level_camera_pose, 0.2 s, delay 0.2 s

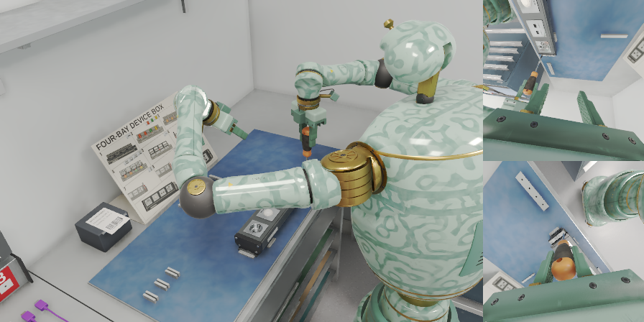R 154 691 1106, 0 100 1, 53 1 -85, 33. L -64 619 1064, 50 73 46, -68 0 73, 55. Base. Camera 904, -4 56 83, 100 8 0
R539673527500600501553501415033 L484655516550573546432500573055 B500500500

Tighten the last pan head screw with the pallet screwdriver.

R539672527500600500596500471000
